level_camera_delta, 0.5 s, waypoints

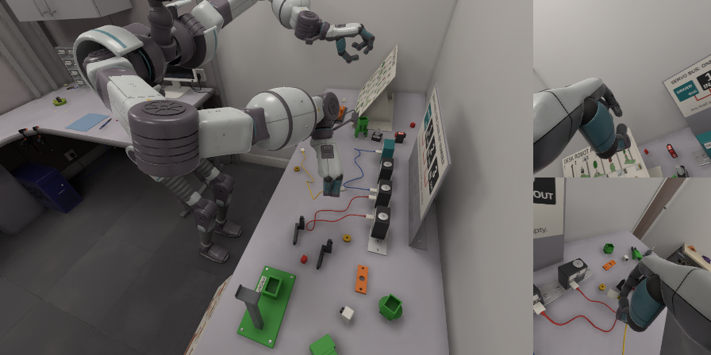R 138 581 551, 4 100 1, -7 1 -100, 0, tips 24 48 133, 28 66 135, 9 54 86. L 340 363 1057, 56 82 -14, -79 58 20, 8, tips 24 -38 133, 26 -78 135, 8 -54 93. Base. Camera 1483, -7 67 74, 99 11 0

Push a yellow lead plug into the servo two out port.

R511551471503523502500t501503498i501497498m500501500 L500500500500500500499t500500500i500500500m500499499 B500501500
